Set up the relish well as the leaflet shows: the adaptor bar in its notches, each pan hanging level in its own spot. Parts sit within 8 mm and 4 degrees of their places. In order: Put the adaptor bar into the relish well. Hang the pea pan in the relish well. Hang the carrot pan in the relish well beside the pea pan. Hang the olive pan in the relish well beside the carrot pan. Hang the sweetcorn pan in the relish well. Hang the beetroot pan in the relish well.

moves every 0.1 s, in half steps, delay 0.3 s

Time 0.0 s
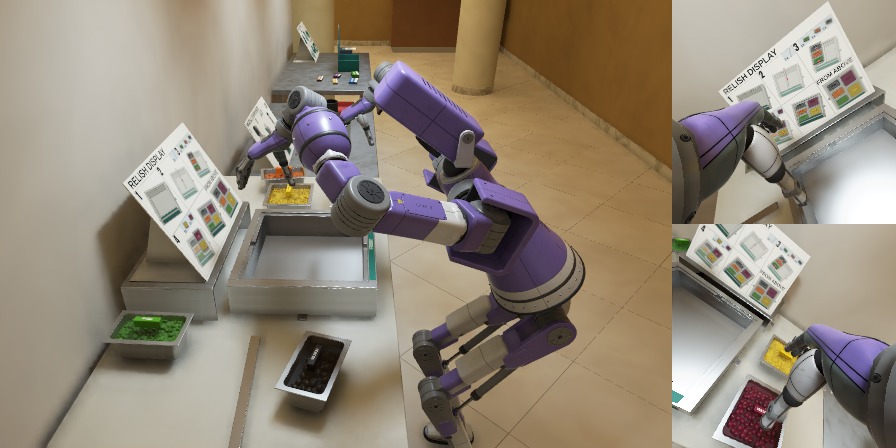C531 R508644608500600500400500503096t515488623i521606624m504606625r487607622e571639656 L455637518500600500600500498096t515512623i521394624m504394625r487393622e510621456

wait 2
Li501500500r500511501
Li502500500m501500500r500542494
Lm502500500r502564467
Li502500500r503552448
Lr503525455
Lr501504475
hold
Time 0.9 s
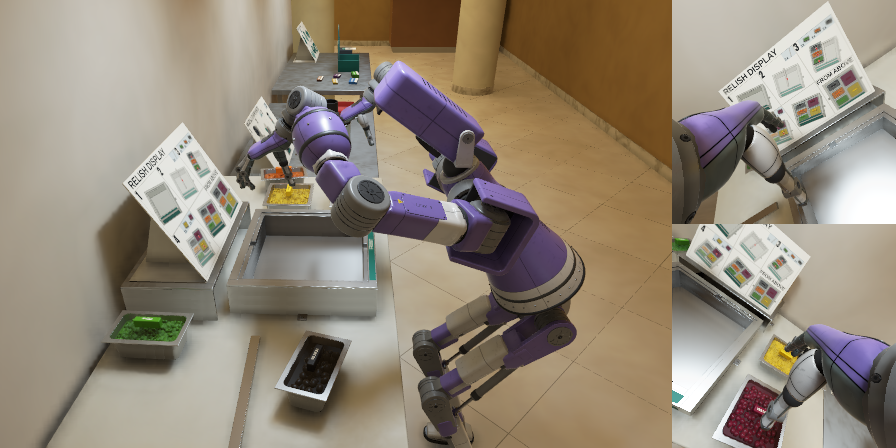C531 R508644608500600500400500503096t515488623i521606624m504606625r487607622e571639656 L455637518500600500600500498096t515512623i523395624m505394625r488449604e510621456

Lr500499496
hold
Ri501500500r500489501
Ri502500500m501500500r500458494
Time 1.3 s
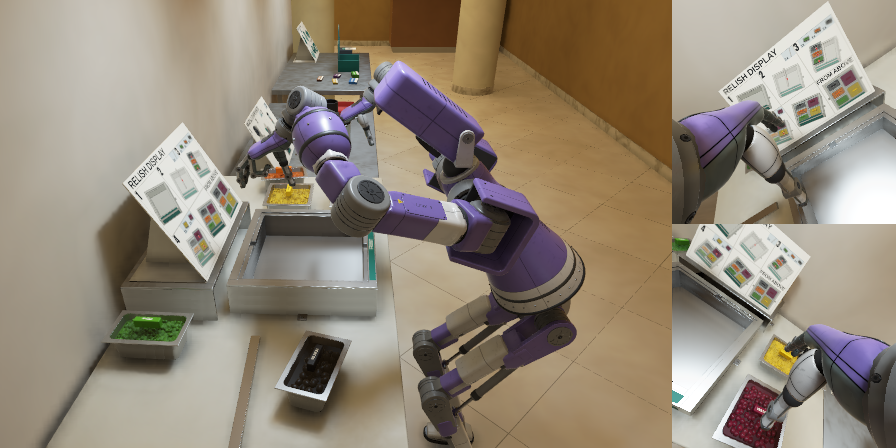C531 R508644608500600500400500503096t515488623i521606624m504606625r487607622e571639656 L455637518500600500600500498096t515512623i524395624m506394625r490460567e510621456

Rm502500500r502436467
Rm502500500r503448447
Ri501500500r502476456
Rr501496478
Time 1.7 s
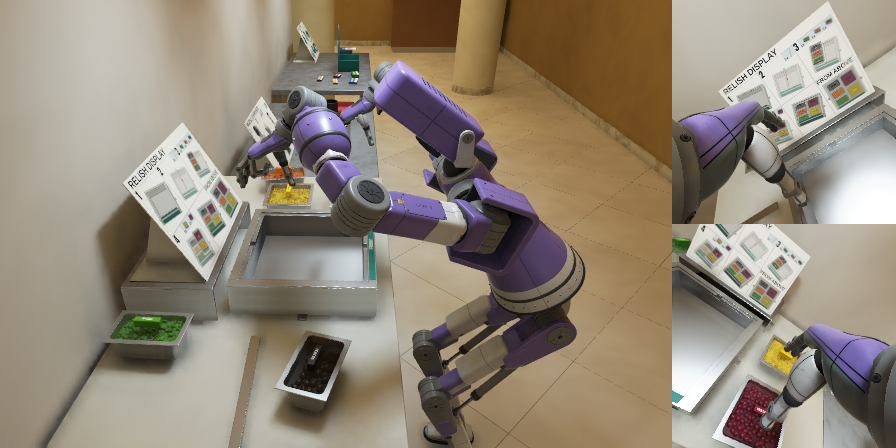C531 R508644608500600500400500503096t515488623i523605624m505606625r488564615e571639656 L455637518500600500600500498096t515512623i524395624m506394625r490459566e510621456

Rr500499493
Rr500500495
hold
L501502504502502499500
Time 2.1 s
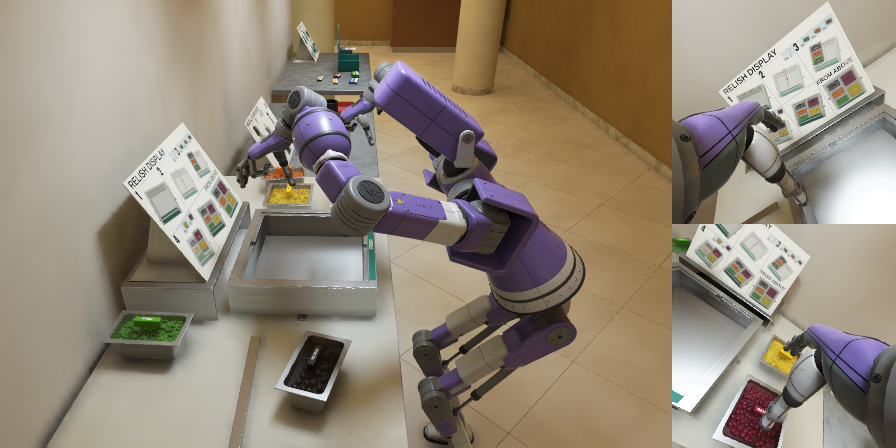C531 R508644608500600500400500503096t515488623i524605624m506606625r490539570e571639656 L455637518500600500600500498096t515512623i524395624m506394625r490459566e510621456

L502504510506504498500
L504508517511506495500e501504494
L506510523517508493500e503502490
L510510528521508492500e504502488
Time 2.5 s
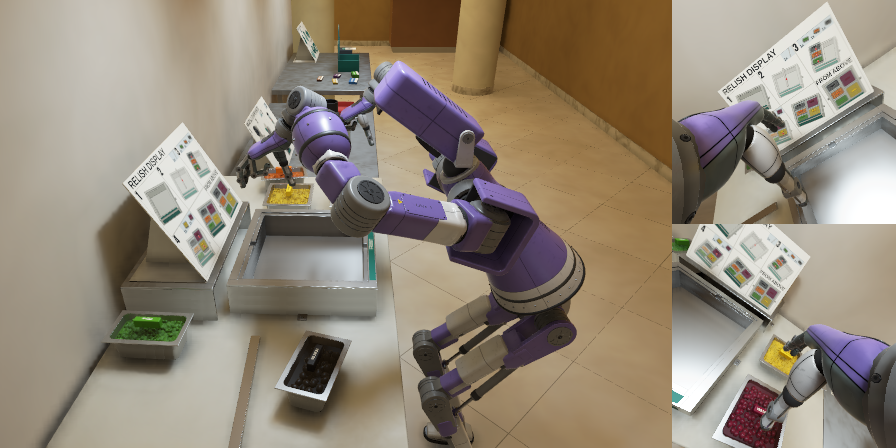C531 R508644608500600500400500503096t515488623i524605624m506606625r490540566e571639656 L456637519501600502600499496096t515512623i524395624m506394625r490459566e510622456

L513512535526510489500e504506485
L516510540531512488500e502508486
L519508548537512484500e502510486
L524502552543512482500e505508482
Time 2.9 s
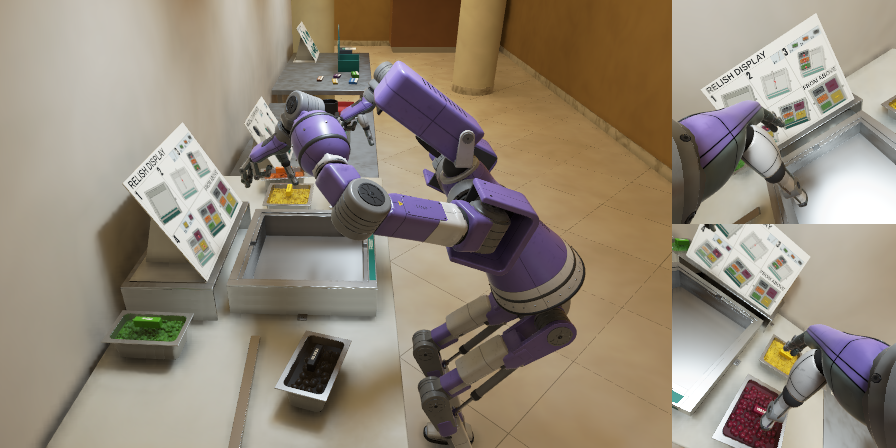C531 R508644608500600500400500503096t515488623i524605624m506606625r490540566e571639656 L458640526508598518599494489096t515512623i524395624m506394625r490459566e510622454

L528494554550510477500e507510478
L530484553555508474500e507514475
L530472553563504468500e506516477
L529456548568498462500e509516471
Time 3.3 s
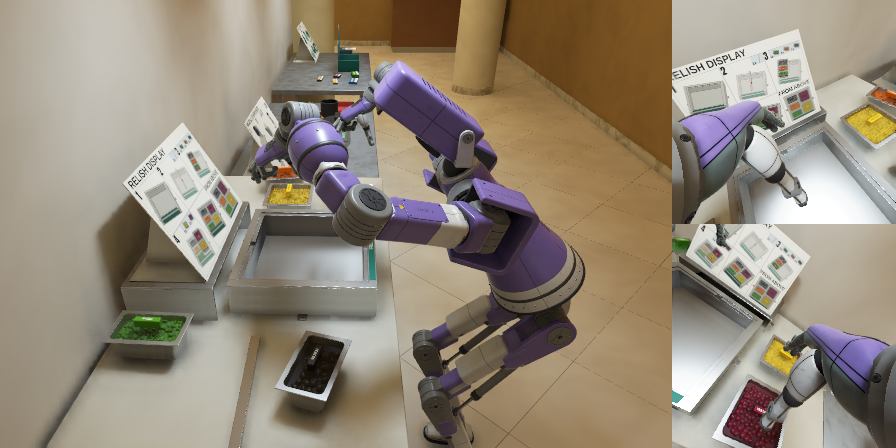C531 R508644608500600500400500503096t515488623i524605624m506606625r490540566e571639656 L463639536521588542597487479096t515512623i524395624m506394625r490459566e511624450

L526444540573492454500e509518471
L519430531576488444500e508526473
L510418518579484435500e509526471
L500412500580482422500e509530471
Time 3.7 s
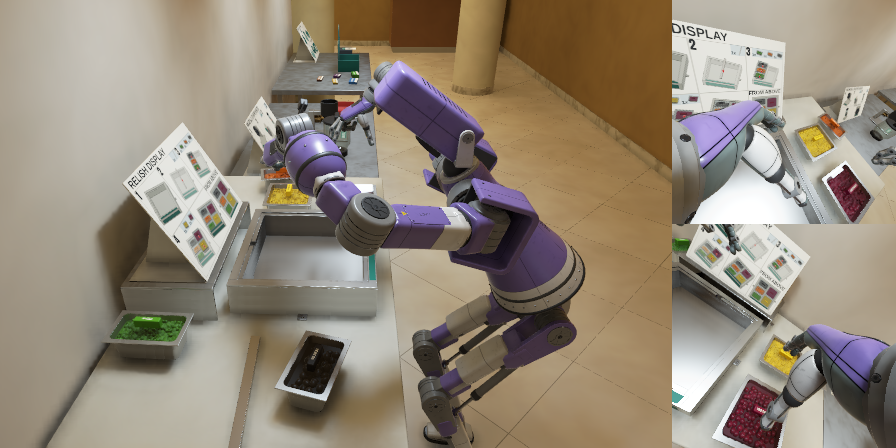C531 R508644608500600500400500503096t515488623i524605624m506606625r490540566e571639656 L470628549540545579591472470096t515512623i524395624m506394625r490459566e513627445

L490408485578484409500e509530474
L479410471579486393500e510532473
L470420457577492383500e511532478
L464434445576500371500
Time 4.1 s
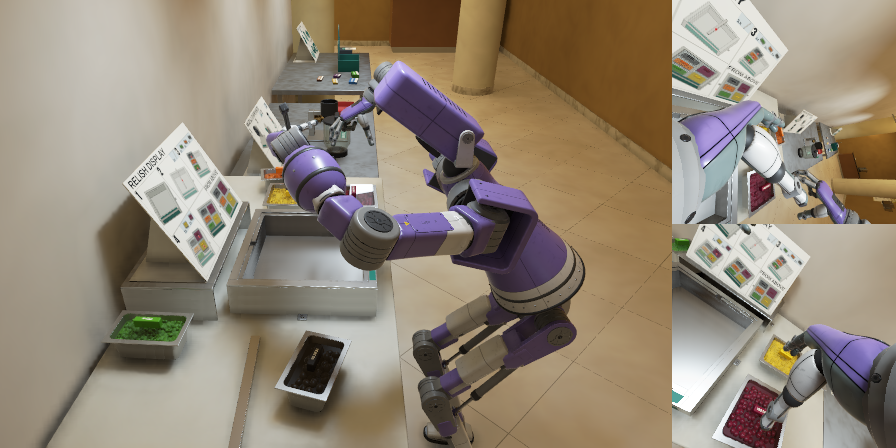C531 R508644608500600500400500503096t515488623i524605624m506606625r490540566e571639656 L470610549538483591575449459096t515512623i524395624m506394625r490459566e515632440

L456450438576508364500
L455470436573516361500
L452490436574524358500
L455508439575530357500
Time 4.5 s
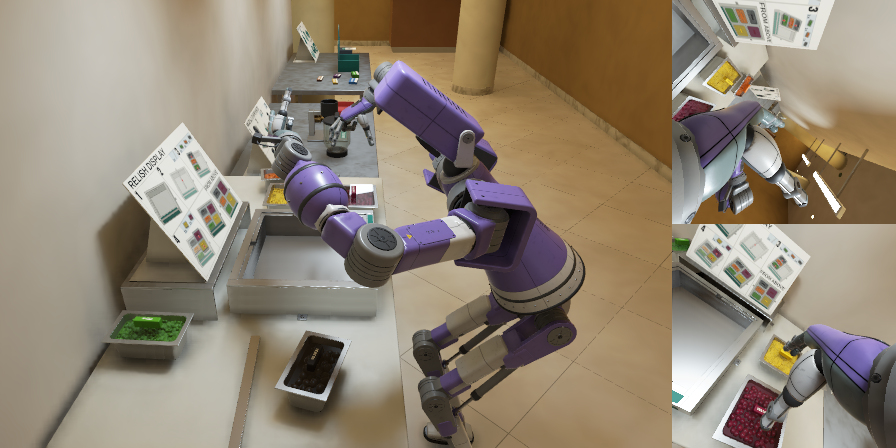C531 R508644608500600500400500503096t515488623i524605624m506606625r490540566e571639656 L461593538491424565521435427096t515512623i524395624m506394625r490459566e517639435

L461526444575534359500
L468540451575538359500
L476552458575540359500
L483560465573536361500
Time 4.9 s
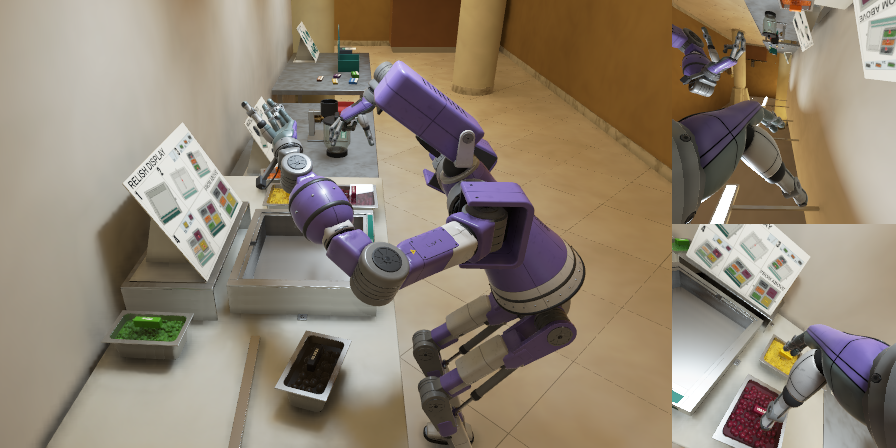C531 R508644608500600500400500503096t515488623i524605624m506606625r490540566e571639656 L448596523420451533459506409096t515512623i524395624m506394625r490459566e520647431

L485574469573530356500
L488582472562518359500
L487590470546504370500
L486584466524490395500
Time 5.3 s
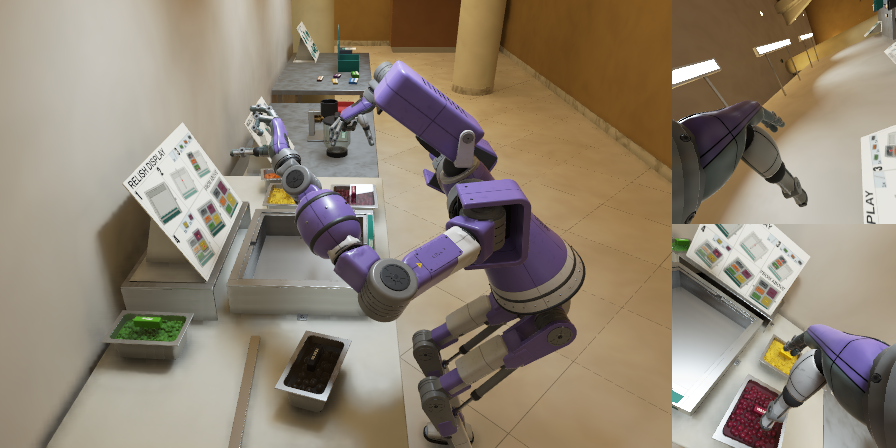C531 R508644608500600500400500503096t515488623i524605624m506606625r490540566e571639656 L445610517411511543478574437096t515512623i524395624m506394625r490459566e523652427

L484578460505480416500
L486568452492474433500e500488497
L488564445484470443500e497488502
L493556441483468451500e497490502
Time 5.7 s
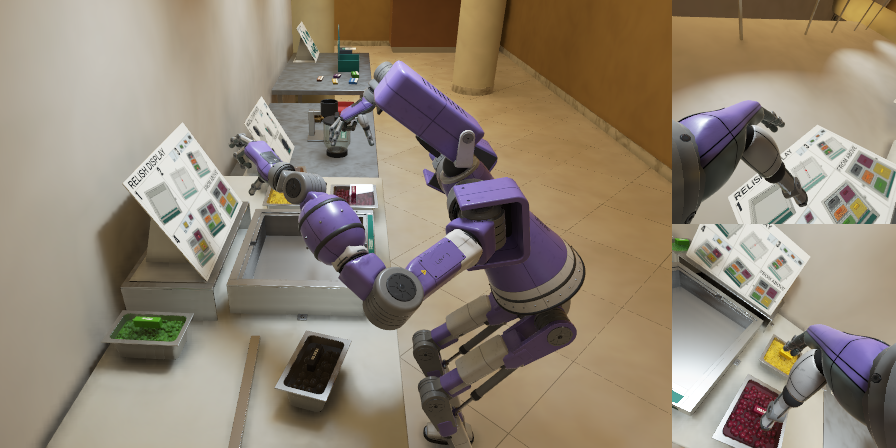C531 R508644608500600500400500503096t515488623i524605624m506606625r490540566e571639656 L442631509442566547551575457096t515512623i524395624m506394625r490459566e525653426

L497548441482468457500e497486502
L502546437481468459500e497488502
L508538438482470461500e497486502
L515532441485472464500e497486502
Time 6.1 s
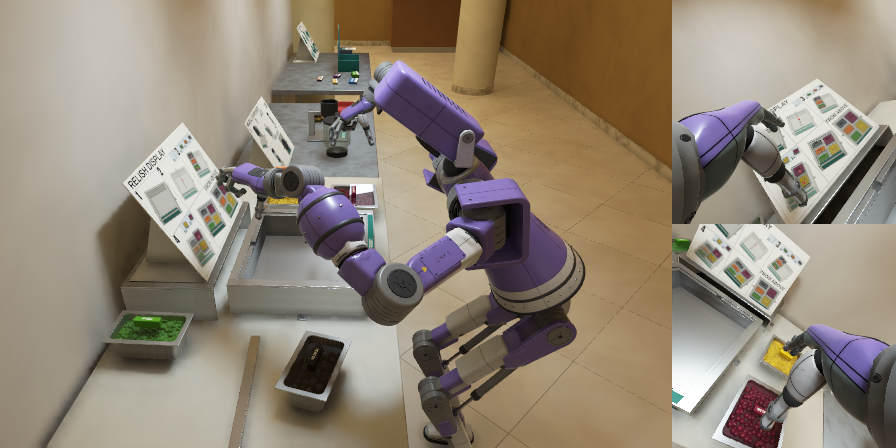C531 R508644608500600500400500503096t515488623i524605624m506606625r490540566e571639656 L442642498458586530578551464096t515512623i524395624m506394625r490459566e525651426

L518526446485472469500e497488502
L522520451485474472500e495490506
L521516456487476475500e495494506
L518512460489478478500
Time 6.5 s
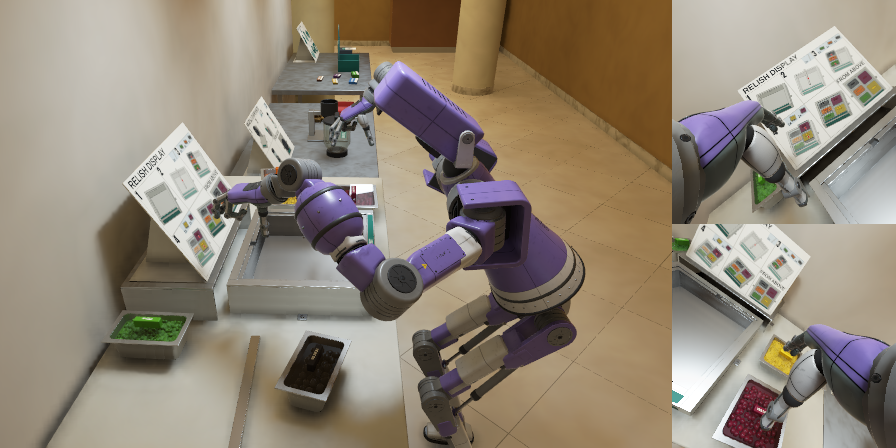C531 R508644608500600500400500503096t515488623i524605624m506606625r490540566e571639655 L446650484479597512595523480096t515512623i524395624m506394625r490459566e524649426

L519512465491480480500
L518506470493484483500
L516506477494488487500
L512504482495490489500
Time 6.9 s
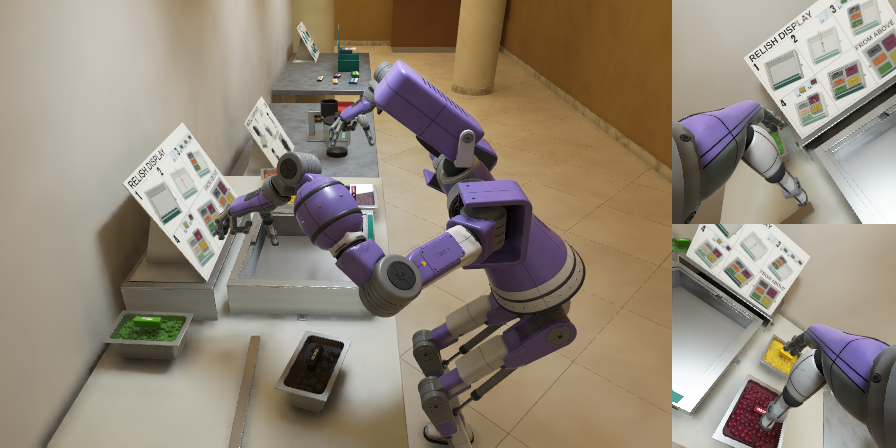C531 R508644608500600500400500503096t515488623i524605624m506606625r490540566e572639656 L450653476492600504599509492096t515512623i524395624m506394625r490459566e524647427

L508502487497492492500
L505500494
hold
L500500500499500498500
